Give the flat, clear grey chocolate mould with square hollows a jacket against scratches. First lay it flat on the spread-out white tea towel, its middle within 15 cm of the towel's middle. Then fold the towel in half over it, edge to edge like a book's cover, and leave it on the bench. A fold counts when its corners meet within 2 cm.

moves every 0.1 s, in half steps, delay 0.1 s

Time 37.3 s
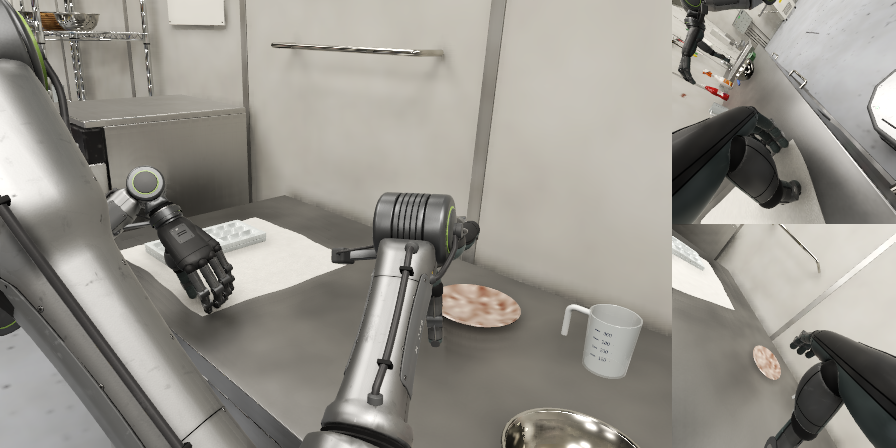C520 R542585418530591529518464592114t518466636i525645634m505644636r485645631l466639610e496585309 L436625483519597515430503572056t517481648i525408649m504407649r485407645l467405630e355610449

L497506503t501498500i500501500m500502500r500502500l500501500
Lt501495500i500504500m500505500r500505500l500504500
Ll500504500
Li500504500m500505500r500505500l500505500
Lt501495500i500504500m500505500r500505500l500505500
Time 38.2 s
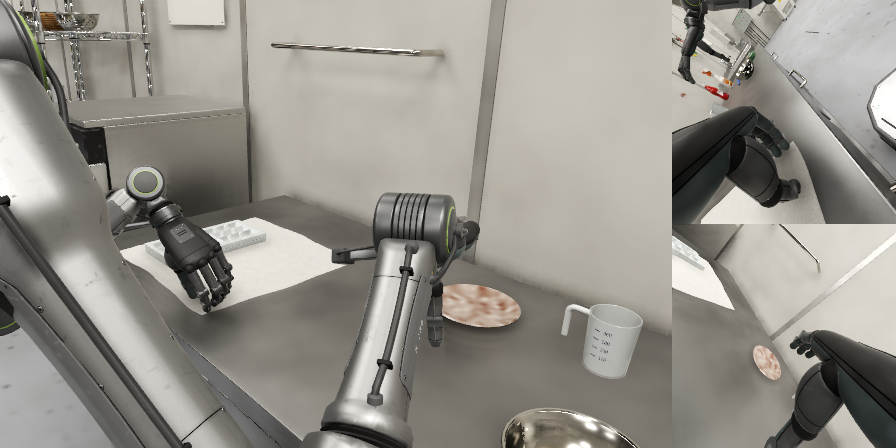C520 R542585418530591529518464592114t518466636i525645634m505644636r485645631l466639610e496585309 L436625483519597515430502572046t517479648i524414649m504417649r485417645l467414630e355611450

Lt501493500i501504500m500505500r500505500l500505500
Lm500505500r500505500l500505500
Lt501492499i500504500m500505500r500505500l500505500
Lt501492499i500504500m500505500r500505500l500505500
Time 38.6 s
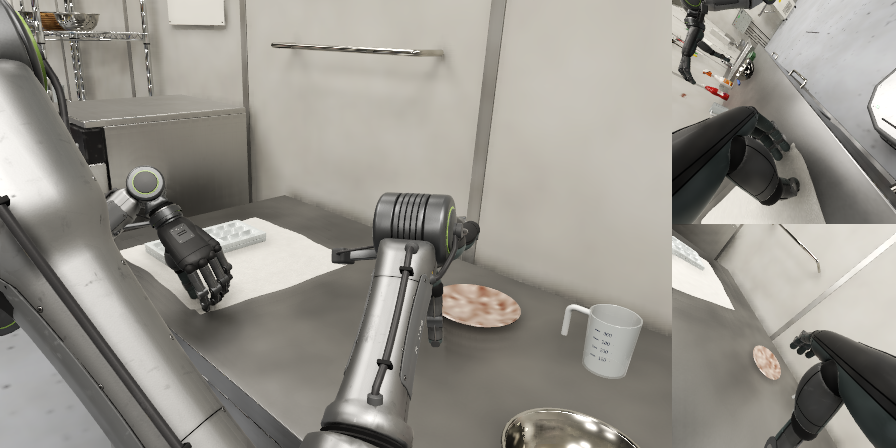C520 R542585418530591529518464592114t518466636i525645634m505644636r485645631l466639610e496585309 L436625483519597515430503572038t516476648i525417649m505424649r485424645l467421630e355611450

L496508501t501493500i500504500m500505500r500505500l500505500
Lt501495500i500504500m500505500r500505500l500505500
Lt501495500i500504500m500505500r500505500l500505500
Lt501494500i500505500m500505500r500505500l500506500
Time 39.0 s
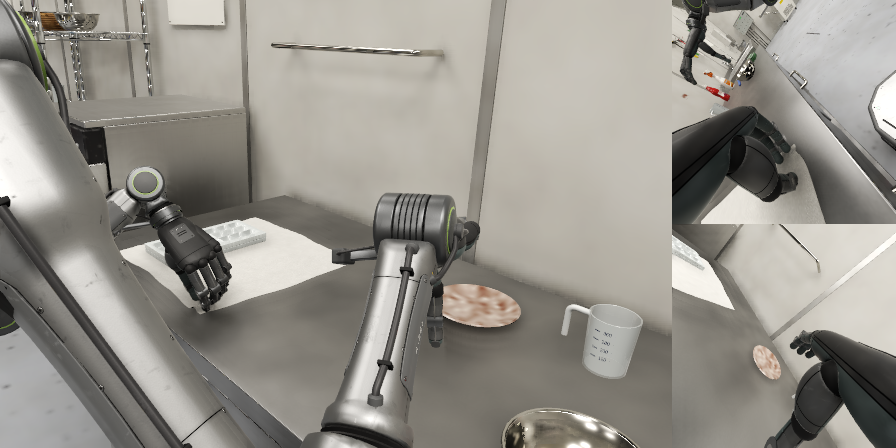C520 R542585418530591529518464592114t518466636i525645634m505644636r485645631l466639610e496585309 L436625483520597515431503572026t517469648i525419649m505430649r485430645l467427630e354611450

Lt501494500m500505500r500505500l500506500
Lt501494500i500505500m500505500r500505500l501506500
Lt500494500i501506500m500505500r500505500l501506500
Lt500494500i501506500m500505500r500506500l500506500
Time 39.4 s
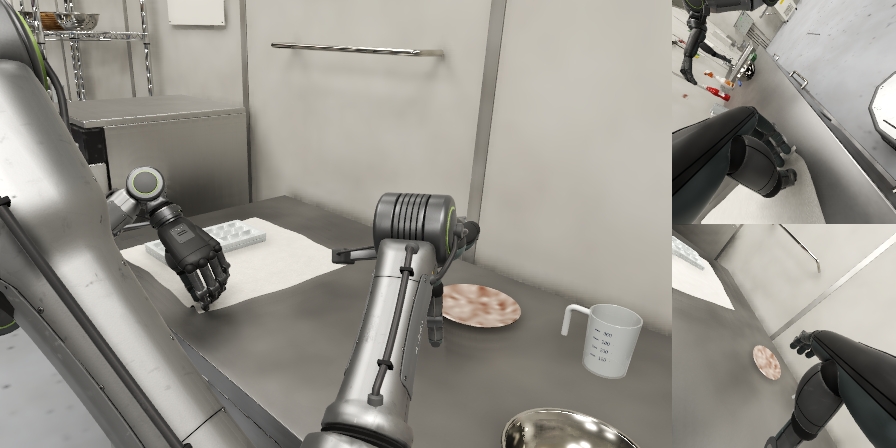C520 R542585418530591529518464592114t518466636i525645634m505644636r485645631l466639610e496585309 L436625483520597514431504572016t518463648i524422649m505437649r485436645l467435630e354611450

Lt500495500i500507500m500505500
Lt500495500i500508499
Lt500494500i500509499
Lt500494500i500509499
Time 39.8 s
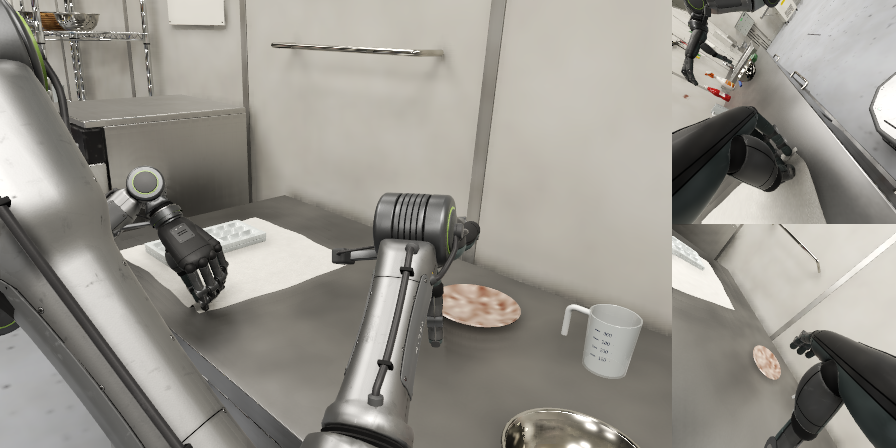C520 R542585418530591529518464592114t518466636i525645634m505644636r485645631l466639610e496585309 L436625483521597514431504572004t518456648i525426650m504443649r485442645l467440630e354611450

Lt500494500
Lt500494500i500508500
Lt500494499i501507499
Li501509499
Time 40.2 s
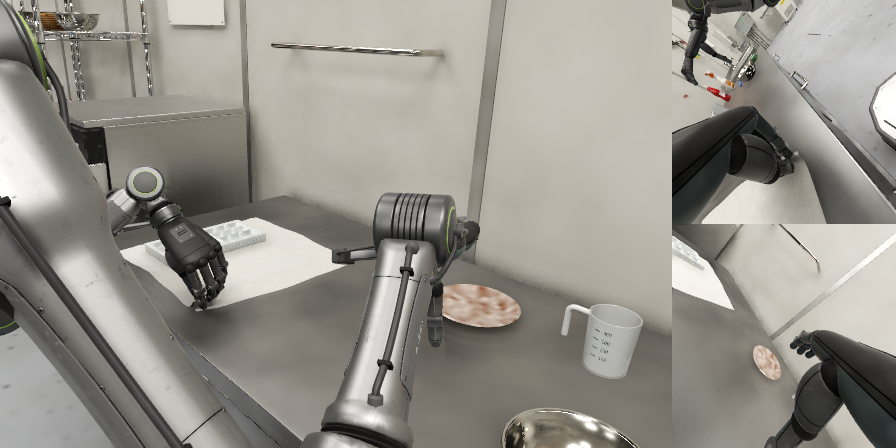C520 R542585418530591529518464592114t518466636i525645634m505644636r485645631l466639610e496585309 L436625483521597514431504572000t518451649i524433650m504442650r485442645l467441630e354611450

Lt500494498i500507498m501502499
Lt501487496i499510497m501504498
Lt502480493i499513495m501506497
Lt502477491i499515494
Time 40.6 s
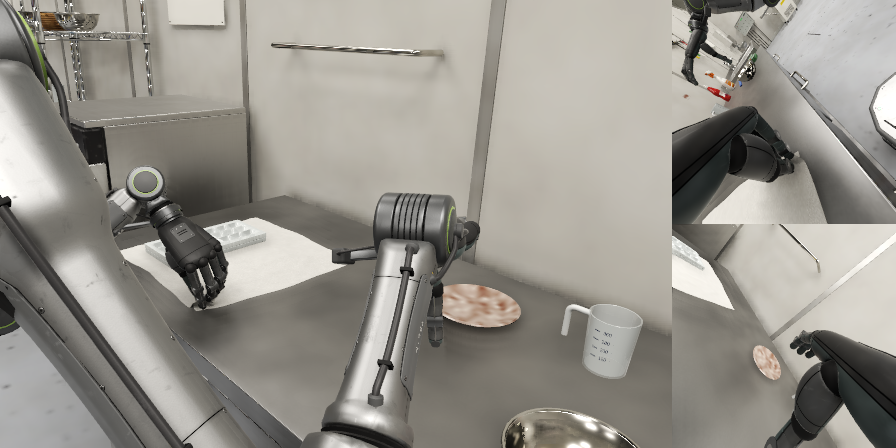C520 R542585418530591529518464592114t518466636i525645634m505644636r485645631l466639610e496585309 L437625483520597514431504572000t518450649i525435651m505443650r485442645l467441630e354611450

hold
Lm500505497
hold
L491506503
L490500504
L487490507
L486476511
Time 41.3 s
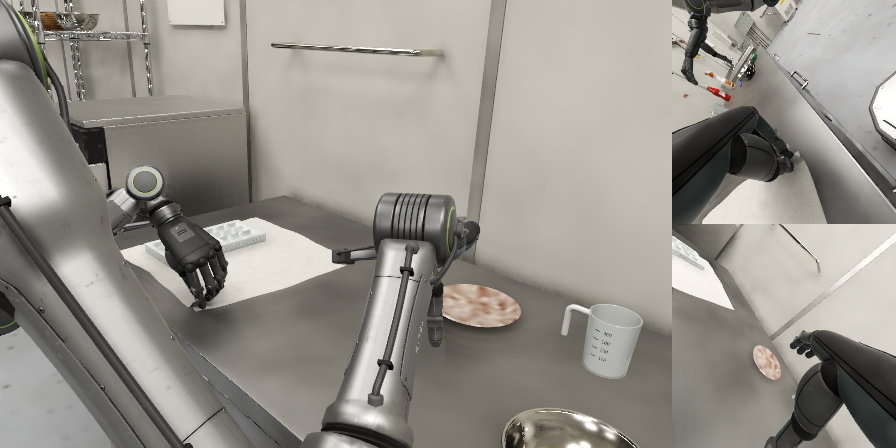C520 R542585418530591529518464592114t518466636i525645634m505644636r485645631l466639610e497585309 L436625483520597514430504572000t518449649i526434651m505444649r485442645l467441630e354611450

L481460515t502482493i498514495m501504498
L476448521t501488496i499511497m500502499
L467440526500500497500t501489497i499510497
L457436536t501488496
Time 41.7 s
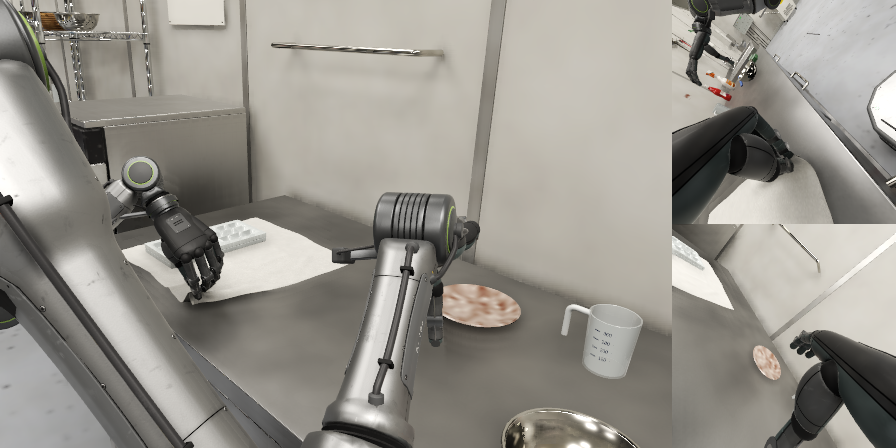C520 R542585418530591529518464592114t518466636i525645634m505644636r485645631l466639610e497585309 L434620485520597515430503572000t518449649i525434651m505444649r485442645l467441630e352610456

L447436546500500497500t501486495i499511496
L437436556501500499500t501484494i499513495m501503498
L427440563503500497500t502482493m501504498
L421446568t502480493i498514495
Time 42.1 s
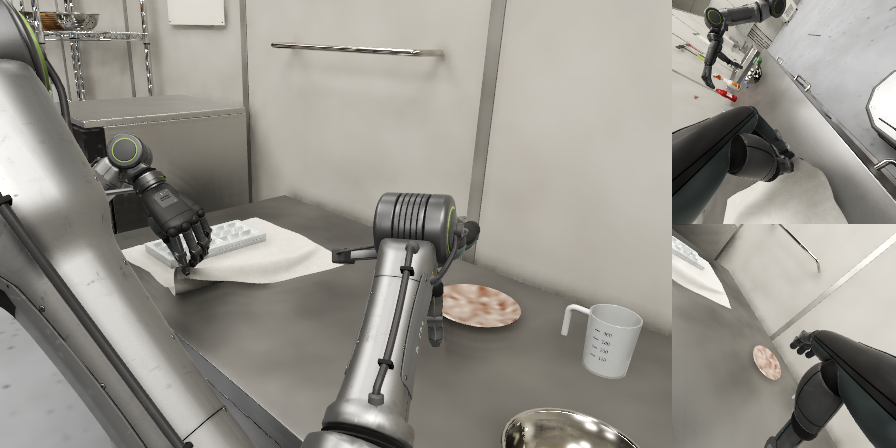C520 R542585418530591529518464592114t518466636i525645634m505644636r485645631l466639610e497585309 L426609493521597515430504572000t518449649i526434651m505444649r485442645l467441630e342606473

L416456571501500496500t502479491i497516494m500505497
L414466575
L413478577501500496500t502479492
L411488578m501504498
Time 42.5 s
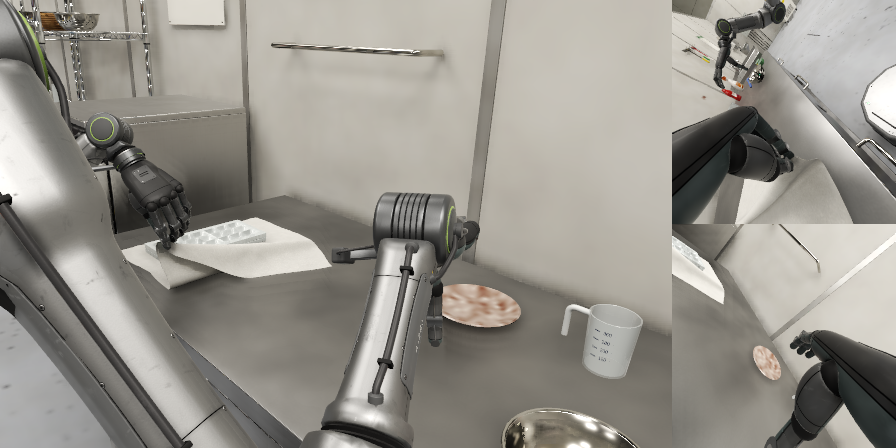C520 R542585418530591529518464592114t518466636i525645634m505644636r485645631l466639610e497585309 L413601504523596517431504572000t518449648i525434651m504444648r485442645l467441630e320594493

L411500578503500497500
L411510578504500496500
L413522577
L414532573504500496500t502481493i499515495
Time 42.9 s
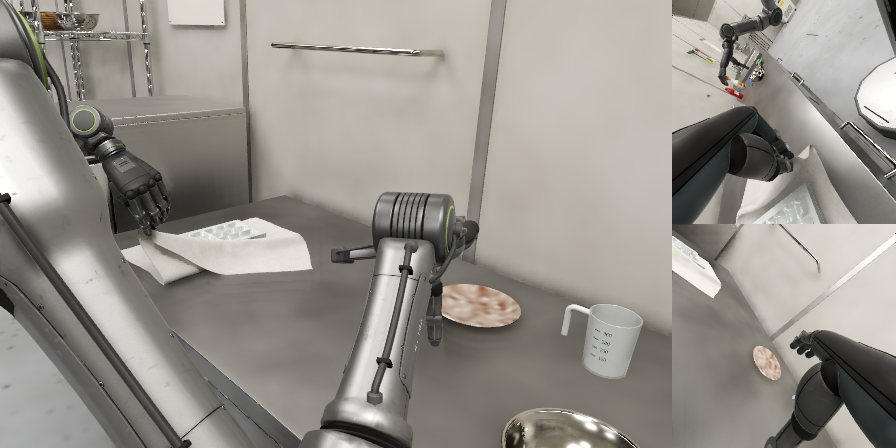C520 R542585418530591529518464592114t518466636i525645634m505644636r485645631l466639610e497585309 L398600518524595518431504572000t517448648i525434651m505444649r485442645l467441630e297577503

L420544570t502483494i499514495m501504498
L426554564503498497500t501489496i500511496m500502499
L436560554503498497500t501490496
L446560545m500502499
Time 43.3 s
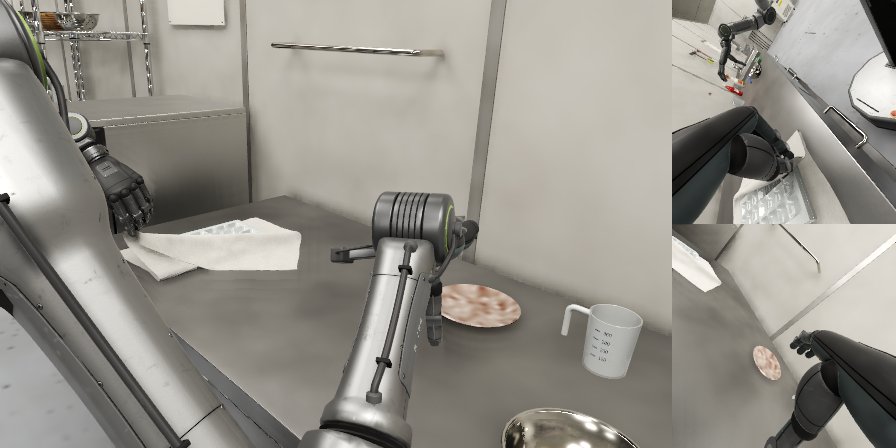C520 R542584418530591529518464592114t518466636i525645634m505644636r485645631l466639610e497585309 L385607530527595519431505572000t518449649i525434651m505444649r485442645l467441630e282566503

L460558533t501489496
L470554524i498510497
L479546515
L486536508
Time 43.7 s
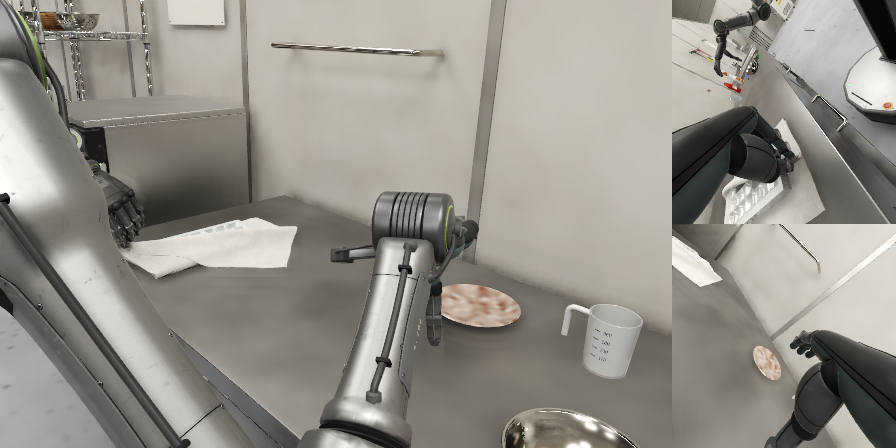C520 R542584418530591529518464592114t518466636i525645634m505644636r485645631l466639610e497585309 L377617537528594520431505572000t518449648i526434651m505444649r485442645l467441630e279566500

L491522506t501489497
hold
hold
L500498497501500499500
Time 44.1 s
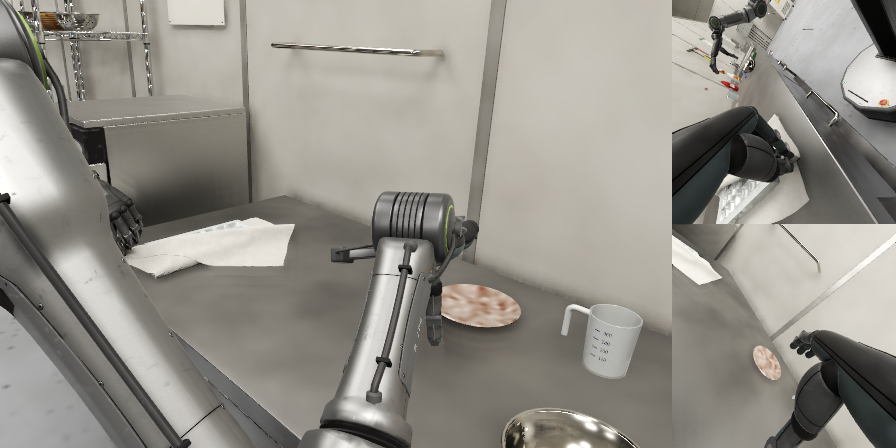C520 R542584418530591529518464592114t518466636i525645634m505644636r485645631l466639610e497585309 L375622539527594520431505572000t518449649i525434651m505444649r485442645l467441630e280568498

hold
hold
hold
L494498503
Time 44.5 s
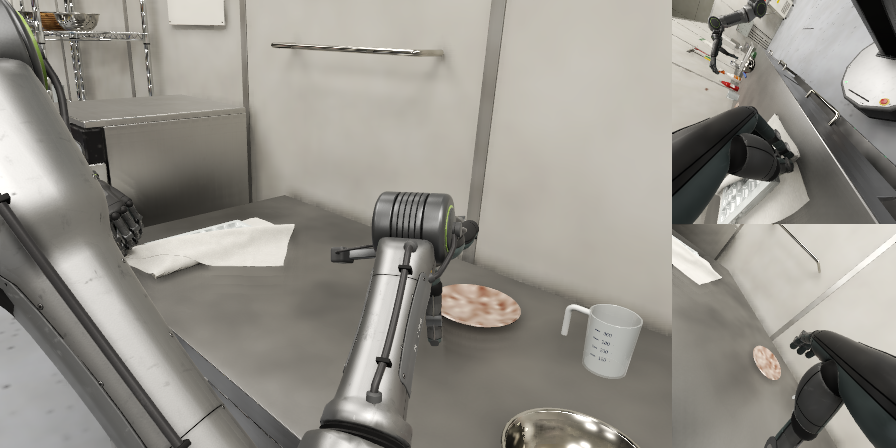C520 R542584418530591529518464592114t518466636i525645634m505644636r485645631l466639610e497585309 L375622539528594520431505572000t518449649i525434651m505444649r485442645l467441630e280568498

L490498507l500499500
L490498507t501497498i500504498m500496500r500494501l499494500
Lt500510500i500493500m500488501r500483501l499486501
L497498500t501516499i500485499m499478500r500481500l499479500
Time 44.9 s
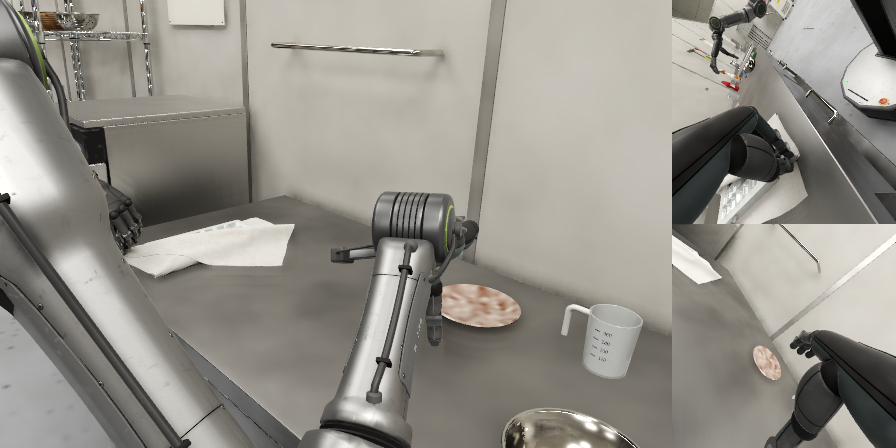C520 R542585418530591529518464592114t518466636i525645634m505644636r485645631l466639610e497585309 L374622540528594520431505572000t518449648i526434651m505441649r485439645l466437630e279567499

Lt500520500i499485499m500482501r501487499l501483499
Lt500513500i500491499m500488500r500491499l502492499
Li500498499l501496500
Lt500501500
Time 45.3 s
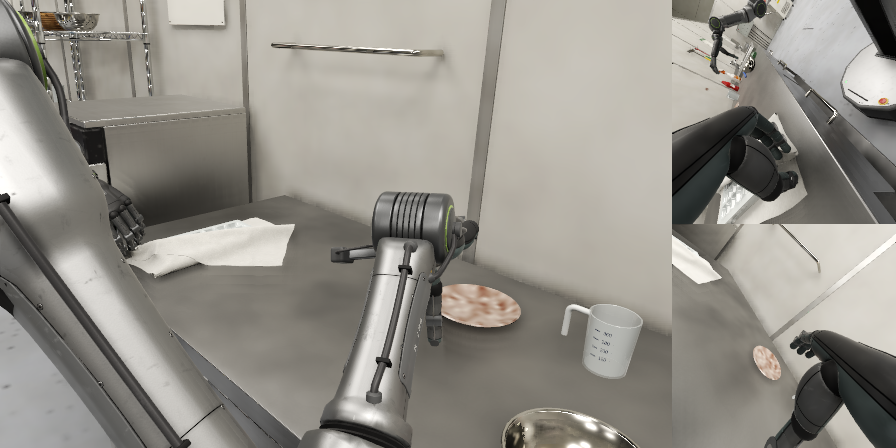C520 R542585418530591529518464592114t518466636i525645634m505644636r485645631l466639610e497585309 L374622540528594520431505572031t518469648i525419649m504420650r485420645l467418630e279567499

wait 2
L499494499t500501500i500499500m500499500r500499500l500499500
L500482497t500502500i500498500m500498500r500498500l500498500
L500464497r500499500
L506444497t500504500i500496500m501496500r500496500l500496500
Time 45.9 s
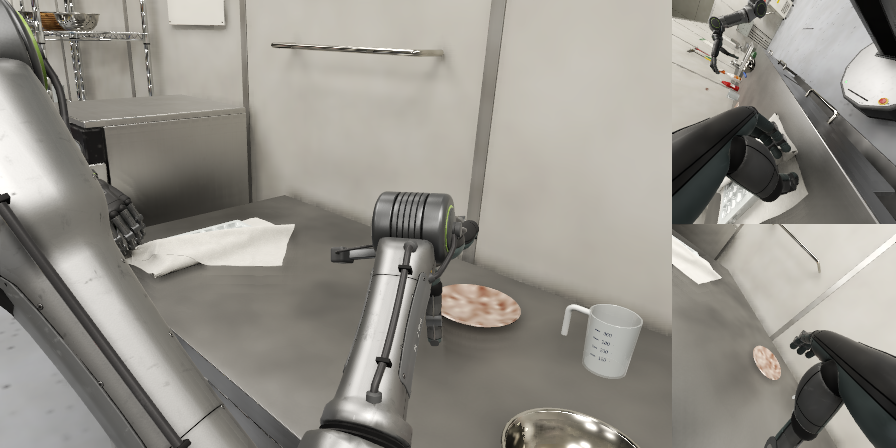C520 R542585418530591529518464592114t518466636i525645634m505644636r485645631l466639610e497585309 L374621540528594520431505572034t518470648i525419649m504418649r485418645l467415630e279567499

L518432499t500502500i500499500m501499500r500499500l500499500
L552442499499498501500t500504500i500496500m500496500r500496500l500496500
L589460500499496501500t500501500i500499500m500499500r500499500l500499500
L620482500497494503500t500504500i500496500m500496500r500496500l500496500
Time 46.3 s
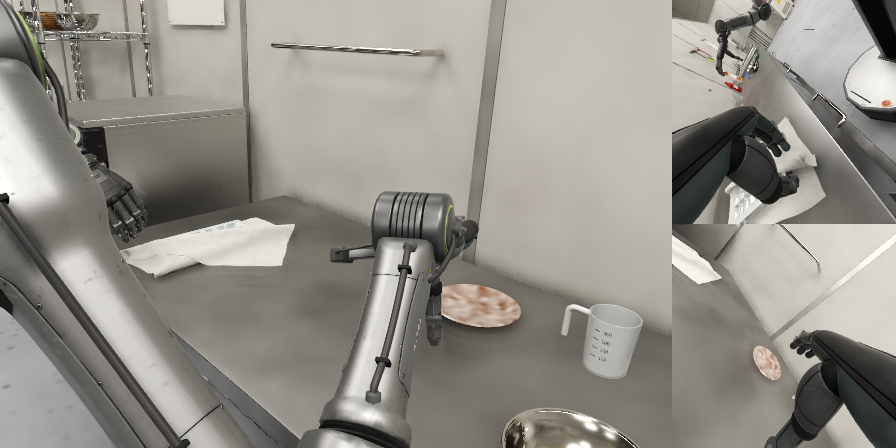C520 R541584418531591529518464592114t518466636i525645634m505644636r485645631l466639610e497585309 L377612540527594520430505572040t518473648i525416649m505415649r485415645l467413630e278562503

L636492499497492503500t500501500i500499500m500499500r500499500l500499500
L640500500497492503500t500504500i500496500m500496500r500496500l500496500
L639504499497492503500t500501500i500499500m500499500r500499500l500499500
L639506499497492503500t500504500i500496500m500496500r500496500l500496500
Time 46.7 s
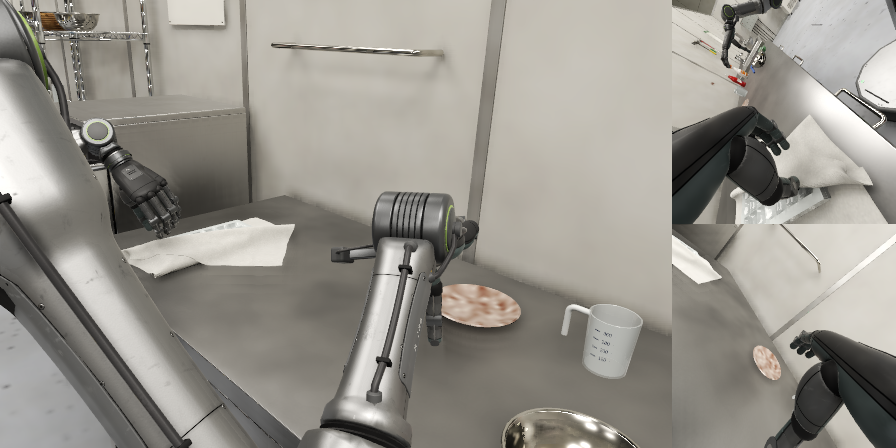C520 R542585419531591529518464592114t518466636i525645634m505644636r485645631l466639610e497585309 L398610540525595520428505569046t518476648i525412649m505412649r485412645l467409630e300576507

L639508499499492504500t500505500i500496500m500496499r500496500l500496500
L639512499499492504500
L639514499499492504500t500501500i499500500m500499500r501500500l501500500
L636516499497492503500t500501500i500499500m500499500r500499500l501499500
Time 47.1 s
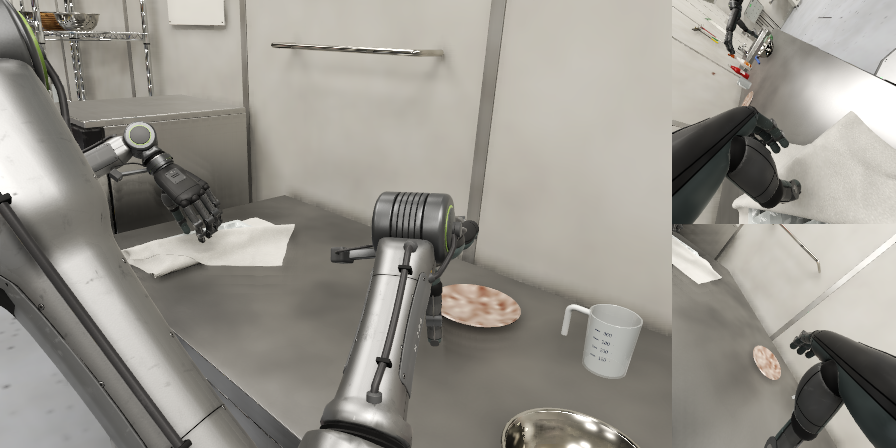C520 R542585418531591529518464592114t518466636i525645634m505644636r485645631l466639610e496585309 L422612541522596519424504565056t518481648i525408649m505408649r485407645l467405630e328587506

L634518500499490501500
L626518500499490501500m500499500
L617518500499492501500r500499500
L599514498499494501500
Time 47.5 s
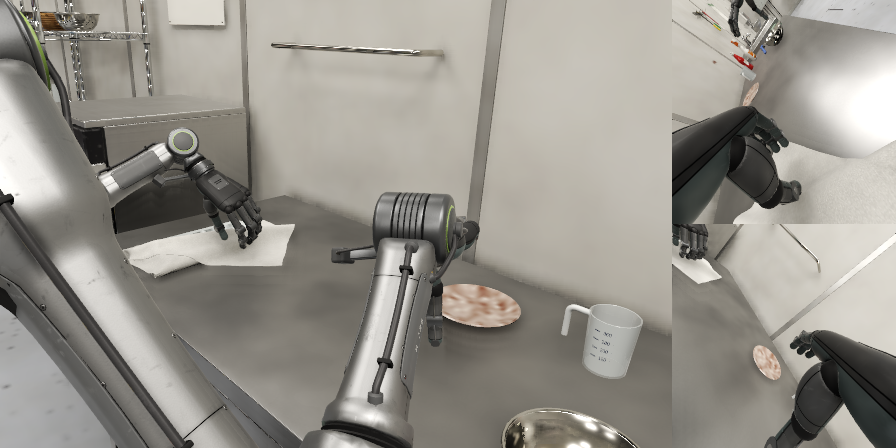C520 R542585418530591529518464592114t518466636i525645634m505644636r485645631l466639610e497585309 L445616541519597518421504561057t517482648i525407649m505407649r485406645l468404630e353589503

L581512500500494500500
L559508501500496500500
L542506501
L523502500500498500500
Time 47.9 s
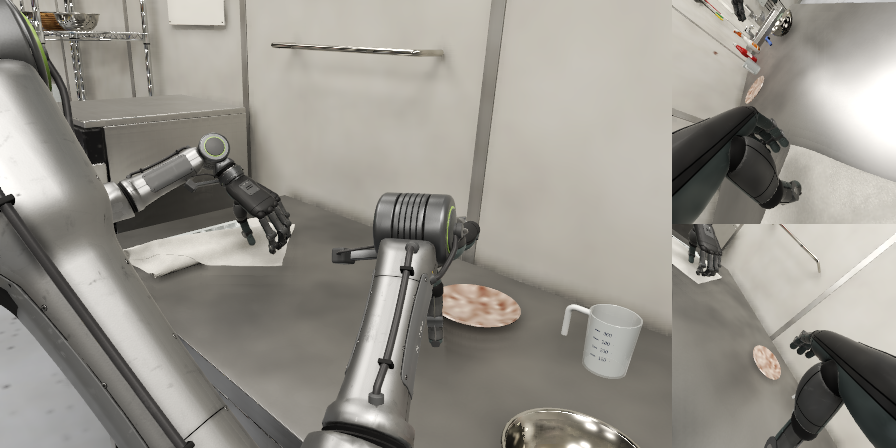C520 R542585418530591529518464592114t518466636i525645634m505644636r485645631l466639610e496585309 L460618541517597517419503558057t517482648i525407649m505406649r485406645l468404630e369587502

L508500500
hold
L497498500501500499500
hold
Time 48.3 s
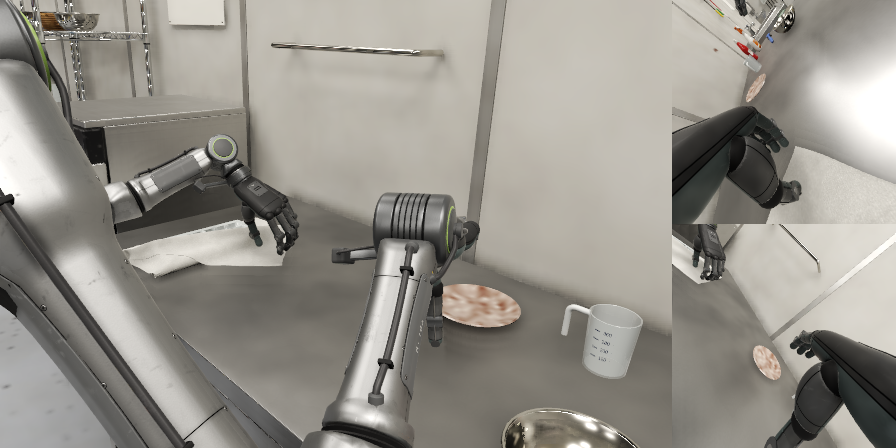C520 R542585418530591529518464592114t518466636i525645634m505644636r485645631l466639610e496585309 L464619541516597517418503558057t517482648i525407649m505406649r485406645l468404630e372586501

L497500500
L497508500
L497520500500502500500
L497528500
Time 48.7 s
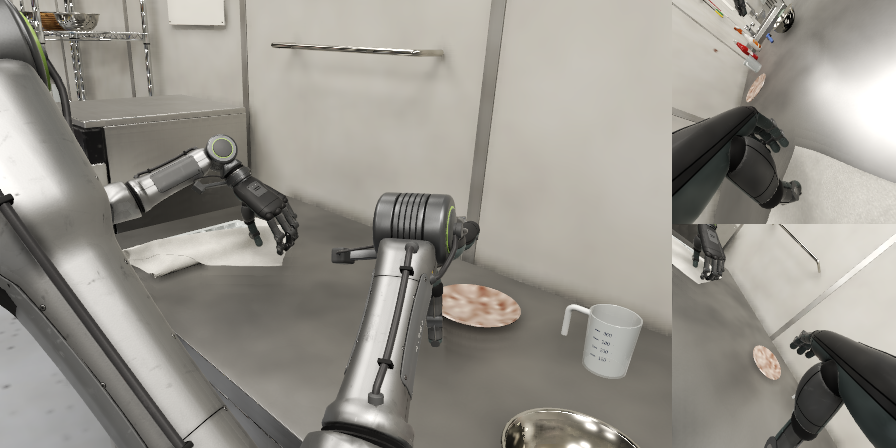C520 R542585418530591529518464592114t518466636i525645634m505644636r485645631l466639610e496585309 L464619541517597518418503558057t517482648i525407649m505406649r485406645l468404630e372587501

L499530501
L499528501500502500500
L496524501
L497516500
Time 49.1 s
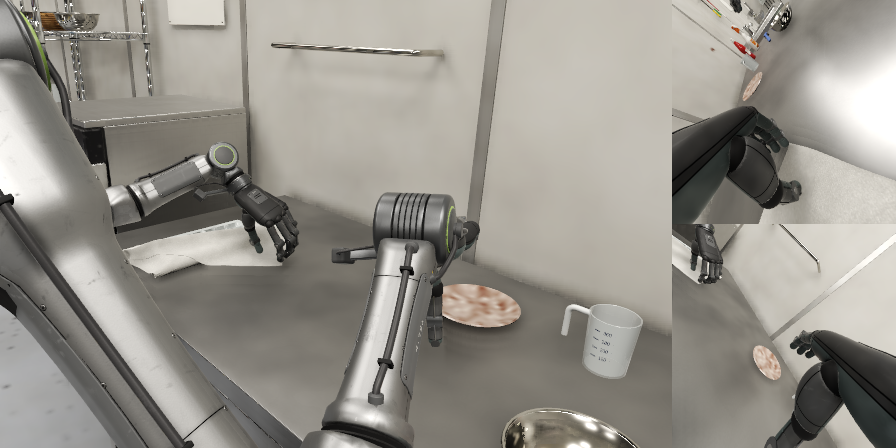C520 R542585418530591529518464592114t518466636i525645634m505644636r485645631l466639610e496585309 L464624541516597518419503559057t517482648i525407649m505406649r485406645l468404630e372587500

hold
hold
Lt501498500i500501500m500501500r500502500
Lt501495500i500505500m500505500r500505500l500503500
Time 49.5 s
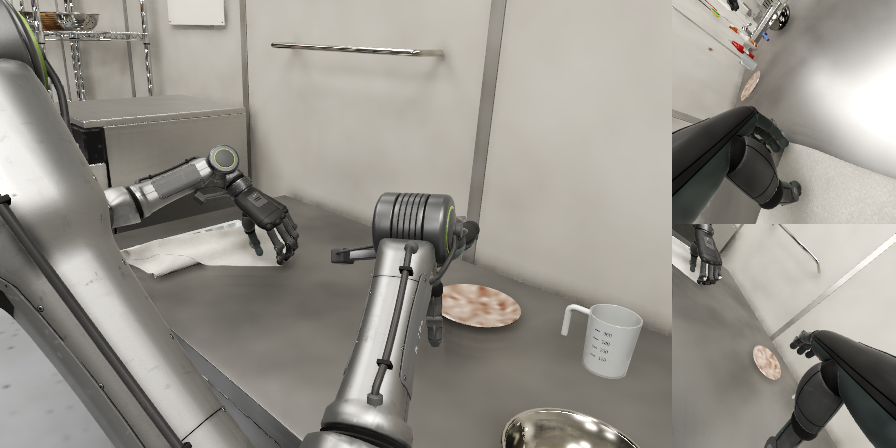C520 R542585418530591529518464592114t518466636i525645634m505644636r485645631l466639610e496585309 L464625541516597518419503559058t517482648i525407649m505406649r485406645l468404630e372587500

hold
Lm500505500r500505500l500503500
Lt501495500i500504500m500505500r500505500l500503500
Li500504500m500505500r500505500l500503500
